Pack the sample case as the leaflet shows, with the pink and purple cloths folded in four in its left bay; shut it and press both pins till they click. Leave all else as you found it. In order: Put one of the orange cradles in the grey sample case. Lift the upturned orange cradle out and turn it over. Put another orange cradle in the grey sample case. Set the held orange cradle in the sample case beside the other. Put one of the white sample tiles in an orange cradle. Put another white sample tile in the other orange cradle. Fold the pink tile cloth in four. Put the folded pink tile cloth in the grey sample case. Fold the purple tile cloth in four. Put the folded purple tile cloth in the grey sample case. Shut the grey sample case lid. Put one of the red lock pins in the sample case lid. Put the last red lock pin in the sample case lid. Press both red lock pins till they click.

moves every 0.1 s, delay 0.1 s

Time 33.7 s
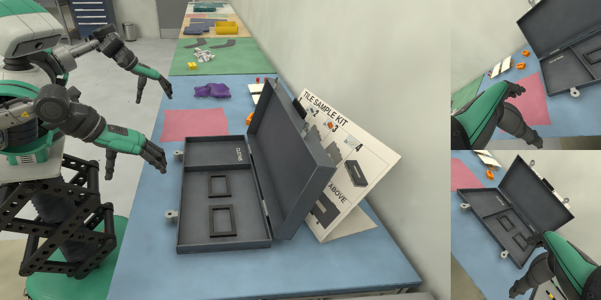C536 R445599367499600499593501538096t515488623i521606624m504606625r487607622l472604602e347565326 L432603478500600500408500461096t515512623i521394624m504394625r487393622l472396602e373565546

hold
R500503500 L500503500e504514501
R501511501e501508503 L501511500e512539499
R502520501500500501500e501515505 L501521500500500501500e518559498
R502525501e500521506 L502526501e519565496
R501523500e498525506 L501524501e518562493
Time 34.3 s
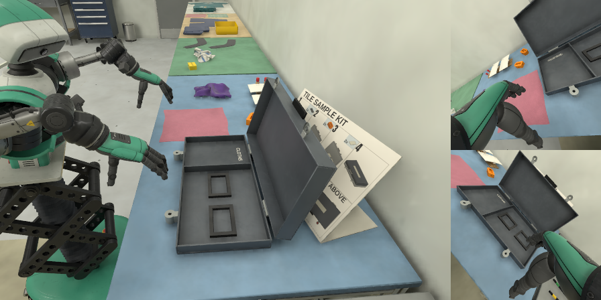C536 R445603367499600499593501538096t515488623i521606624m504606625r487607622l472604602e347568327 L432607478500600500408500461096t515512623i521394624m504394625r487393622l472396602e377579545

R499518499e497526506 L500517500e516551493
R497509499500500499500e497520505 L498508499500500499500e511529495
Re498510502 L498501499e504508499
R498498499 L498497499
R499499499
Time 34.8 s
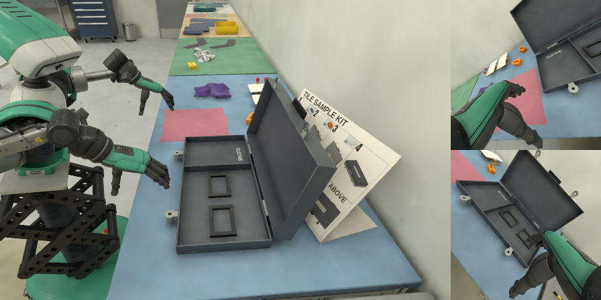C536 R445611367500600499593501538096t515488623i521606624m504606625r487607622l472604602e346579330 L432615478500600500408500461096t515512623i521394624m504394625r487393622l472396602e384600543

hold
hold
B501501501
B504503502
B509507505
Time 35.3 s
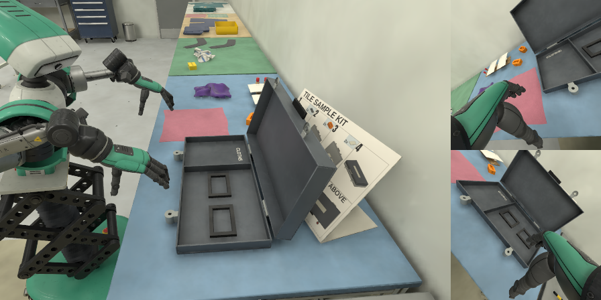C536 R445611367499600499592501538096t515488623i521606624m504606625r487607622l472604602e346578330 L432615478500600500408500461096t515512623i521394624m504394625r487393622l472396602e384600543

B515511508
L502501503500500500500 B520516511
B525519514
B529523516
B533526518
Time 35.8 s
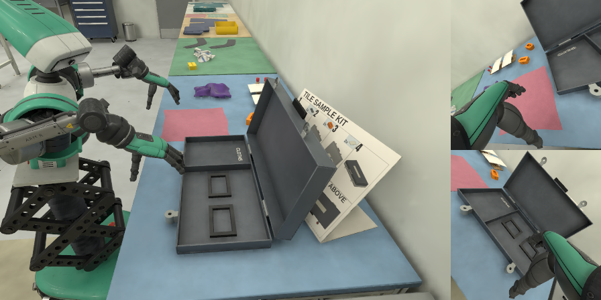C536 R454611383500600499591501542096t515488623i521606624m504606625r487607622l472604602e355578340 L437615493500600501410500457096t515512623i521394624m504394625r487393622l472396602e386600554

B536528520
B539530522
B541533524
B543535525
B544535525
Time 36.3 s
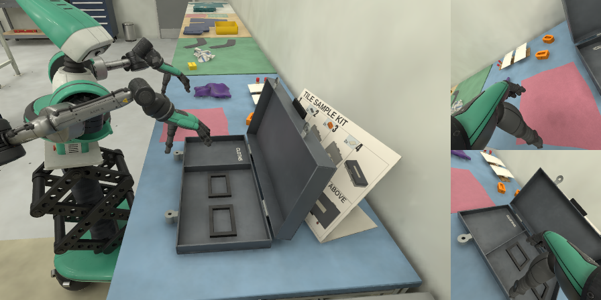C536 R469611411499600499588501548096t515488623i521606624m504606625r487607622l472604602e374578364 L444615521500600501413500451096t515512623i521394624m504394625r487393622l472396602e389600580

L499500501 B545535525
B544535525
B543534524
B541533523
B539531522
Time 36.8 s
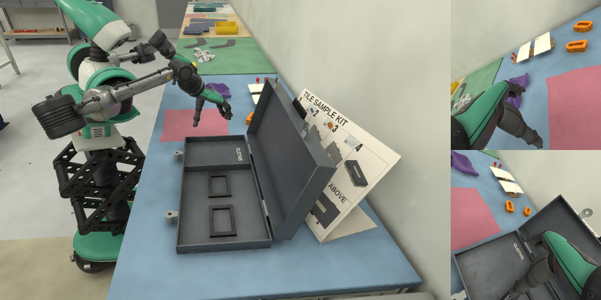C536 R485611451499600499583501556096t515488623i521606624m504606625r487607622l472604602e395578394 L450615557500600500418500443096t515512623i521394624m504394625r487393622l472396602e390600611

B536528520
B533525518
B529523516
B525520514
B520516512
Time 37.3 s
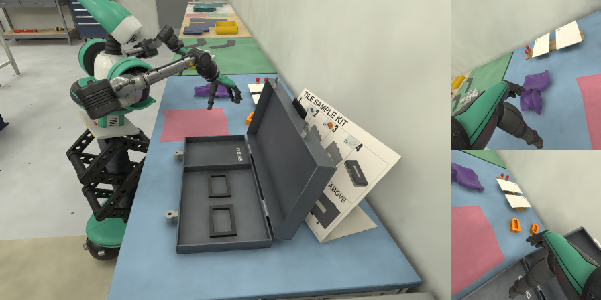C536 R496611485499600499579501562096t515488623i521606624m504606625r487607622l472604602e409578420 L452615589500600500422500437096t515512623i521394624m504394625r487393622l472396602e388600636

B515511509
B510507505
hold
hold
hold
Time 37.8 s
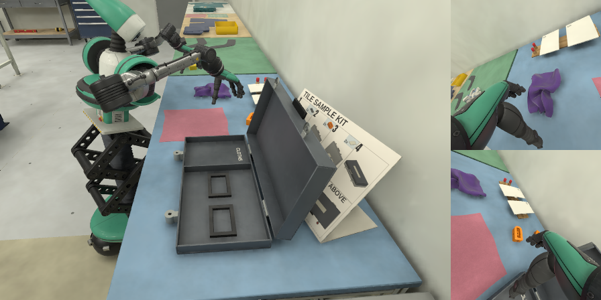C536 R498611495499600499577501564096t515488623i521606624m504606625r487607622l472604602e414578430 L453615598500600500424500435096t515512623i521394624m504394625r487393622l472396602e387600645

hold
hold
R503503509500493500500r500499500l500499500 L492501512500502500500t500499500i500501500m500501500r500501500l500501500e483493512
R505506518500485500500t500502501i500498501m500497500r500497500l500498501 L483502523500505500500t500494502i500503501m500502500r500503500l500502501e464486523
R507508527500477500500t500505501m500499500 L475502533500507500500t500499500i500501500r500502500l500501501e446481528
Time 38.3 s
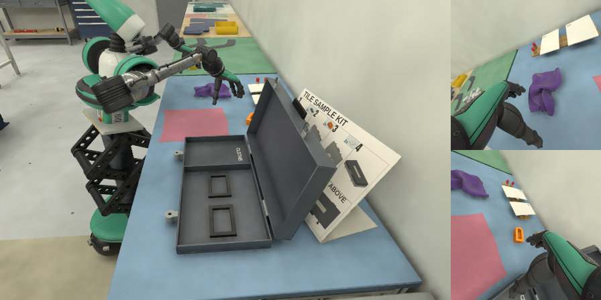C536 R499612497500600499573501569096t515488623i521606624m504606625r487606622l472603603e416579430 L450615600500600501422500437096t515511623i521395624m504394625r487394622l472397603e385599647

R509510533500472500500t500514503i500493502m500496500r500496500l500498501 L471503538500508500500t500492502i500506501r500504500l500502502e436482526
R511511537500469499500t500503501i500497501 L470503541500508500500t500487502i500508502m500503500e433491520
R511513537500468500500t500508502i500495501r500497500l500497502 L470504541499508501500t500497500i500503500m500505500r500504500
R512512534500468500500t500496499i500499499m500498500l500502499 L471502540499508500500m500505500r500503500l500501501
R512513531500468500500t500501500i500499500r500496500l500498501 L470503540500508500500t500499500i500502500m500501500r500504500l500503502
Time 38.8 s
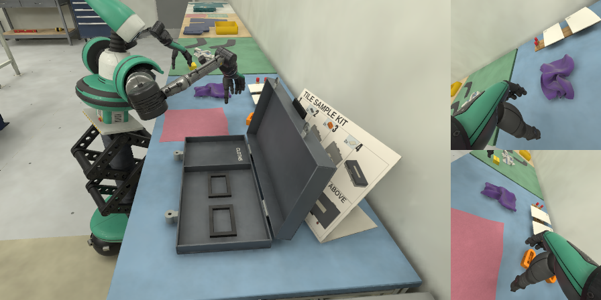C536 R504618515500600499527501596087t515498626i521598626m504602625r488601622l472601604e440585433 L435617620500600500414500449085t515501625i521403626m504399625r488399622l472399604e353594658

R513511527500468499500t500512501i500494501m500495500r500497500l500497502 L470503541500507500500t500500499i500501500m500502500r500502500l500499500
R515511523501468499500t500501499i500497500r500496500l500497502 L470503541500507500500t500496500i500503500r500504500l500502501
R517511518500468500500t500498498m500495500 L470503541500508501500t500485501i500508501m500505500l500503502
R519511513500468500500t500495499i500503499m500499500r500497500l500497501 L471503540500508501500t500498500i500503500r500504500l500504502
R521511508500468499500t500513501i500494501m500494500 L471503541500508500500i500501499m500505500l500504502
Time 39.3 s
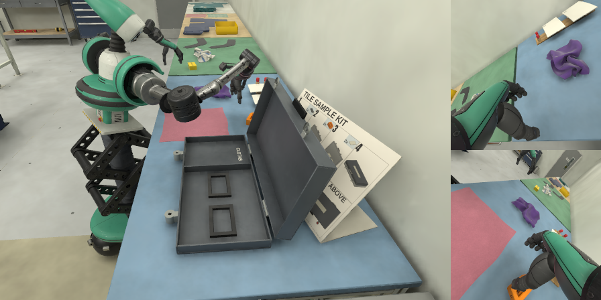C536 R512624527500600499468501595081t515499625i521595626m504596625r488596622l473595607e465594446 L419619642500600500408500462073t515494625i521408626m504404625r488405622l472403606e320597655

R523511504500468499500t500503500i500496500m500496500r500497500l500499500 L470503541500508500500t500498500i500501500m500502500r500504500l501504502
R524510500500468499500i500498499 L470503540500508500500t500501500i500500499m500502500r500502500l500501500
R523510497500469500500t500497499i500500499m500498500r500497500l499501500 L473503537500507500500t500498500i500502500r500503500l500502501
R519508496499475500500t500501500i500501500 L480502528500505500500t500488499i500508500m500505500
R516506496499480499500t501513500i500494501m500495500e512497526 L488501517500503500500t500502499i500501500m500501500
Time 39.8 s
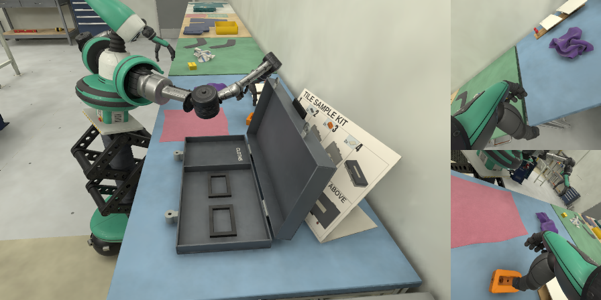C536 R523629528500600501425499566074t515503625i521592625m504592625r488592622l473590609e480602467 L405620660500600500403500474072t515495625i521409625m504407625r488409622l472407608e301594644

R514506496499483499500t500502500i500498500m500499500r500498500e509486520 L491501511501503500500t500490499i500507500m500505500
R512504497499485499500t500507500i500494500m500497500e507479517 L494500508t500507500i500497500m500501500
R510503498499487499500t500494499i500501499m500501500r500499500e505477515
R507502498500491499500e503482510
R504501498
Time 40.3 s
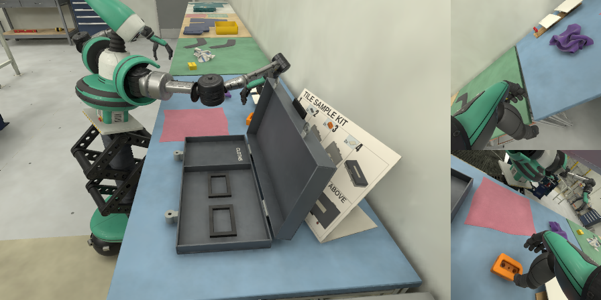C536 R530632527500600500407500538065t515508625i521588625m504588625r488590622l472592608e485595479 L400621667500600500402500478068t515494625i521411626m504411625r488410622l472408608e298593642

Ri500501500 L500500499
R500500499499500500500t500499500
R499500500
Rt500501500i500499500m500499500r500499500l501499500
R499504496
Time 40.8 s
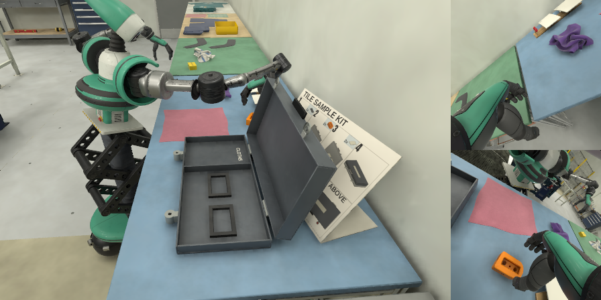C536 R530633527500600500407500536070t515504624i521589625m504589625r488590622l472592608e485593480 L401621666500600500402500478070t515496625i521411626m504411625r488410622l472408608e298593642

R499510490
R499515490
R500516495
R500516499
R500516500
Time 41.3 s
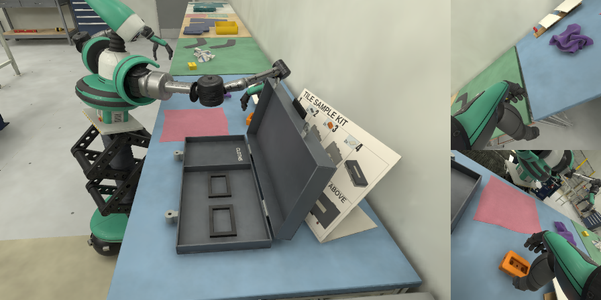C536 R530639523500600500407500536068t515505624i521589625m504588625r488589622l473591608e485595477 L401621666500600500402500478070t515496625i521411626m504411625r488410622l472408608e298593642

R500515500
R500515499
R499515499
R499515500t500502500i500499500l500498501
R500511501t500508500i500493500m500494500r500494500l500491501
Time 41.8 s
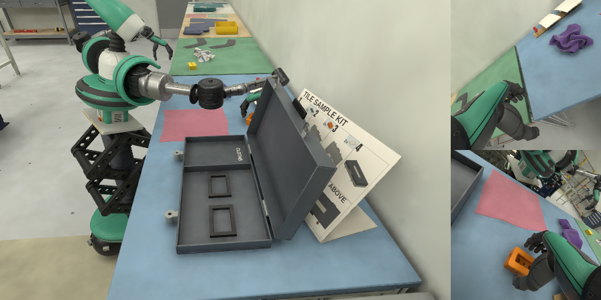C536 R530648523500600500407500536068t515505624i521588625m504588625r488589622l473591608e484598477 L401621666500600500402500478070t515496625i521411626m504411625r488410622l472408608e298593642

Rt500513500i500488500m500488500r500488500l500486501
Rt500513500i500488500m500488500r500488500
Rt500501500i500499500m500499500r500494500l500498499
Rt500508499i500496499m500499499r500496500l500499500
Rt501522495i500489498m500496498
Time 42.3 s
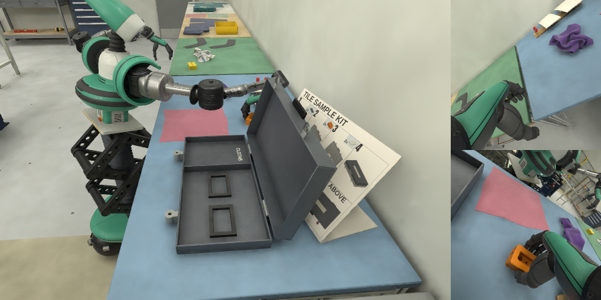C536 R530650523500600500407500536046t515516624i521578625m504578625r488577622l473577609e485599477 L401621666500600500402500478070t515496625i521411626m504411625r488410622l472408608e298593642

Rt503535490i499482497m500490498r500495499l500498500
Ri499482497r500494499
Rt502533490i499479496m500490498l500497500
hold
R500491500r501494499
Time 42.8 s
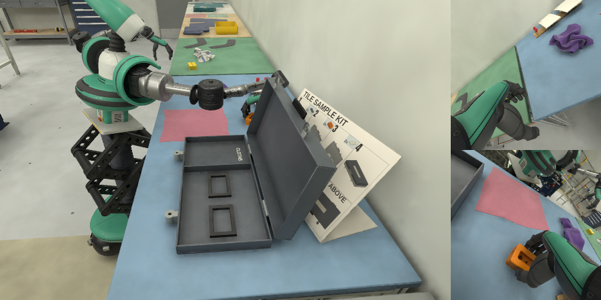C536 R530650523500600500407500536042t517520624i520577625m504577625r487576622l473575609e485599477 L401621666500600500402500478070t515496625i521411626m504411625r488410622l472408608e298593642

R500478500t501532490
R496469502500502500500t500531491i500481496m501492498
R492468505500507500500t500529492i500482497r500495499e497489491
R485472510500515500500t500528492i500483497e493491482
R479478516500525500500t500527493i500484497m500493499e489495473
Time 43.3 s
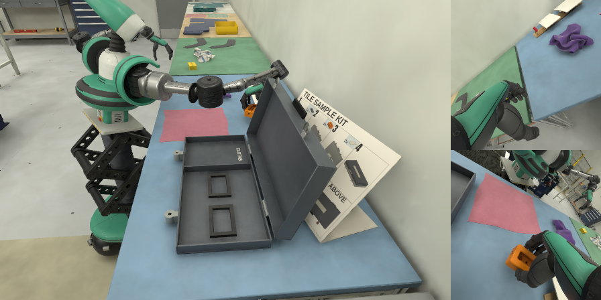C536 R528637525500600500409500542042t516519624i520577625m504576625r487575622l473574609e484596475 L401621666500600500402500478070t515496625i521411626m504411625r488410622l472408608e298593642

R474481520501531500500t499526493r501496499
R471483522501533501500t499525494i500485497m500494499
R470483523501533501500t499524494 L499499500500500500500
R471487524501531501500i500486497
R476490521501527500500t500523495i500487498r500496499 L500500500
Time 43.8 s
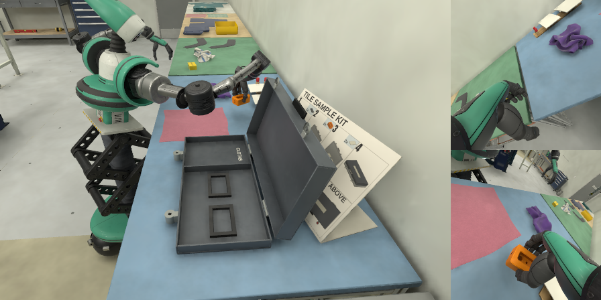C536 R514628536500600499446501584043t515519624i521576625m504576625r488576622l473574609e476595460 L400621666500600500402500478070t515496625i521411626m504411625r488410622l472408608e298594642

R483493517501522500500
R488495513501520500500t500525494i500486498
R489496511501519500500
R488496511501518500500
R488496511501518500500
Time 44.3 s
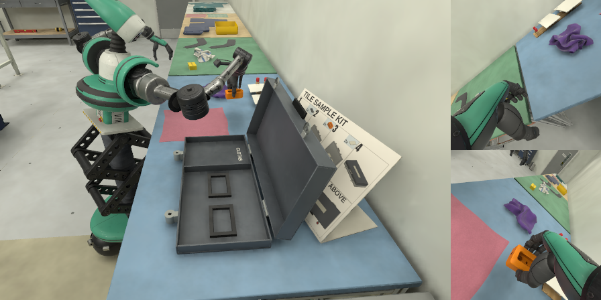C536 R507626544500600499479501598043t515519624i521576626m504576625r488576621l473574609e471595453 L401621666500600500402500478070t515496625i521411626m504411625r488410622l472408608e298594642

R489497512501518500500
R489497512500518500500
R488497513500518501500
R488497513500518501500
R488498513500518500500
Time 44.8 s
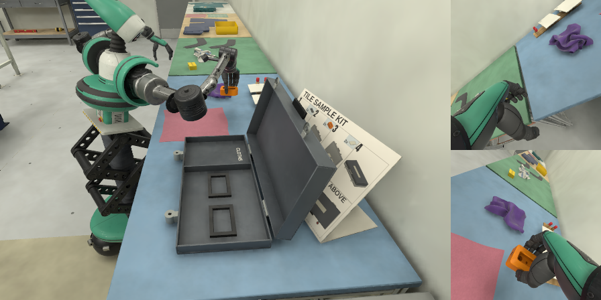C536 R500624551500600500516500599043t515519624i521576626m504576625r488576621l473574609e469595451 L401621666500600500402500478070t515496625i521411626m504411625r488410622l472408608e298594642

R488498513500518500500
R488498513500518500500
R488498513500518500500
R488498514500518500500
R488498513500518500500t501524494i500487497r500497500e511494514
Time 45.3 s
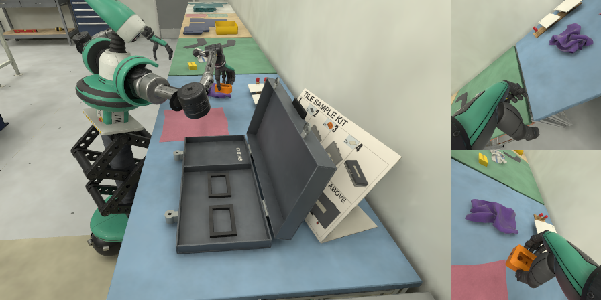C536 R494623558500600499547501588043t515519624i521576626m504576625r488576621l473574609e472594454 L401621666500600500402500478070t515496625i521411626m504411625r488410622l472408608e298594642

R488498513500519500500e512491516
R488497513500519500500
R489498512500517500500
R491498511501514500500t501527493i499485497m500493498r500495499
R494498507500509500500
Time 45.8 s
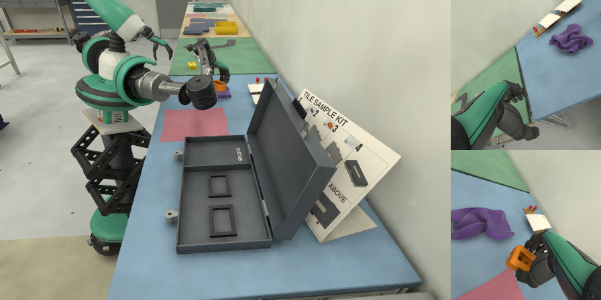C536 R488622565500600500573500568043t515519624i521576625m504576625r487576622l473574609e478591463 L401621667500600500402500478070t515496625i521411626m504411625r488410622l472408608e298593642

R497498503500504500500
R499499500
Rt501528492
hold
B500499497
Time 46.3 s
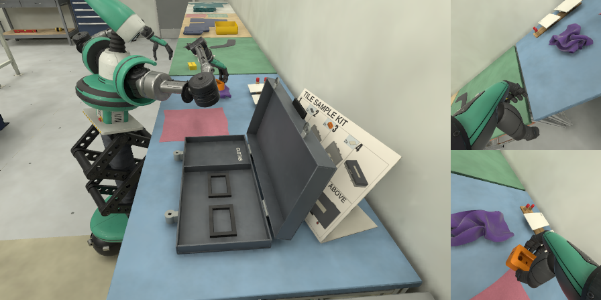C536 R487622566500600500577500564042t515519624i520576625m504576625r487576622l473574609e480590467 L401621666500600500402500478070t515496625i521411626m504411625r488410622l472408608e298593642

B499497490
B498494479
B497491469
B496489459
Rt501526493 B495486450
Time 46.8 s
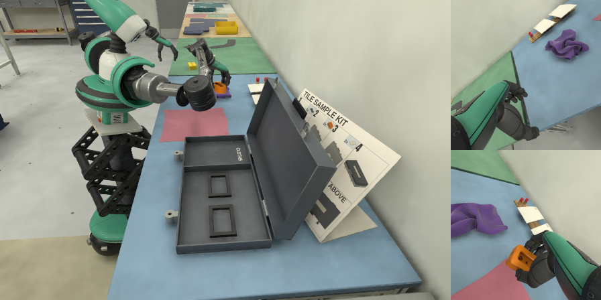C536 R490622555500600500581500558042t515519624i520576625m504576625r487576622l473574609e477590458 L411621661500600500401500485070t515496625i521411626m504411625r488410622l472408608e305593644

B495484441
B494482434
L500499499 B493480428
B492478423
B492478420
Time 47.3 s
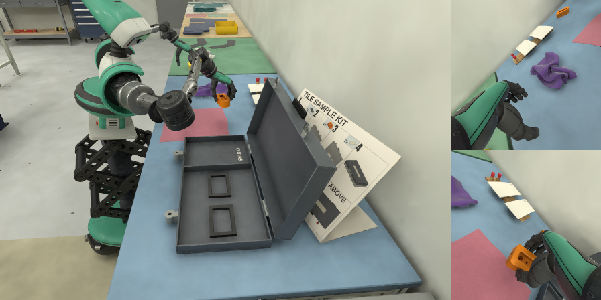C536 R495622516500600500593500538042t515519624i520576625m504576625r487576622l473574609e461590426 L443621638500600500400500509070t515496625i521411626m504411625r488410622l472408608e334593645

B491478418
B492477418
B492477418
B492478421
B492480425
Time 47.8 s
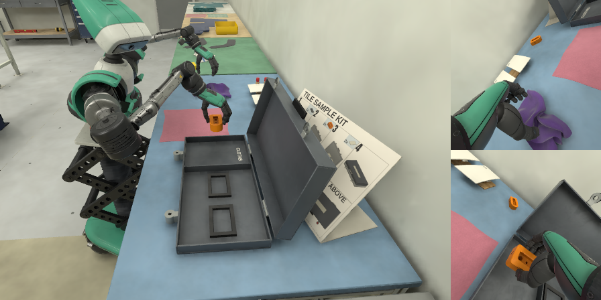C536 R488622465500600500600500508042t515519624i520577625m504576625r487576622l473574609e429590391 L475621597500600500408500538070t515496625i521411626m504411625r488410622l472408608e373593637

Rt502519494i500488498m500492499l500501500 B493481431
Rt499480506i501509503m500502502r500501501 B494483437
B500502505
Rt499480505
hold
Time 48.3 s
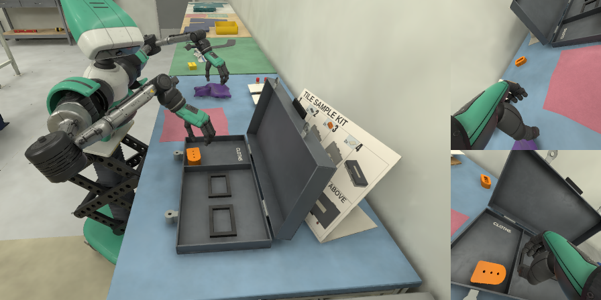C536 R479622440501600502600499495031t515525624i521571625m504572625r487573622l473575609e402590373 L484619573501600502414500550070t515496625i521411625m504411625r488410622l472408608e397593626

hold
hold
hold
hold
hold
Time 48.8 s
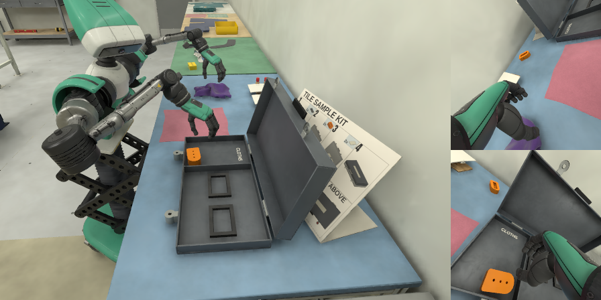C536 R479622446501600500600499496036t515521624i521572626m504572625r487573622l473575609e408590377 L482620579501600500413500549070t515496625i521411625m504411625r488410622l472408608e390593630

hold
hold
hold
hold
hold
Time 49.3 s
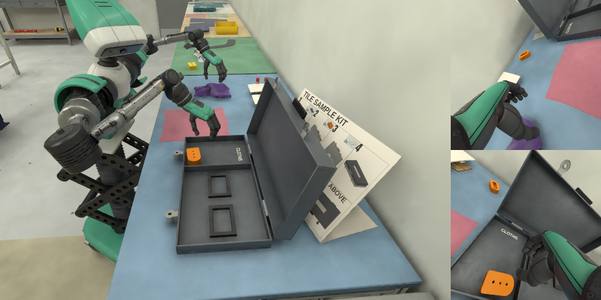C536 R480622446500600500600500496036t515521624i521572626m504572625r487573622l473575609e408590377 L483621579500600500413500549070t515496625i521411625m504411625r488410622l472408608e391593629

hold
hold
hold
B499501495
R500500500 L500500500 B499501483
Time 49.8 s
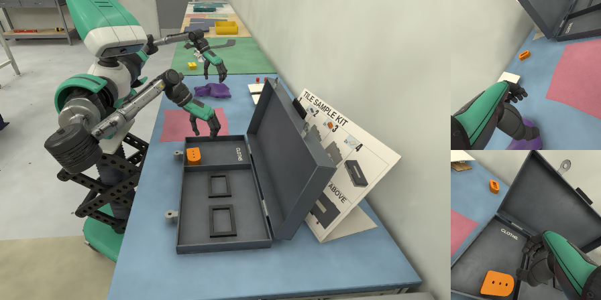C536 R480622446500600500600500496036t515521624i521572626m504572625r487573622l473575609e408590377 L483621579500600500413500549070t515496625i521411625m504411625r488410622l472408608e391593629

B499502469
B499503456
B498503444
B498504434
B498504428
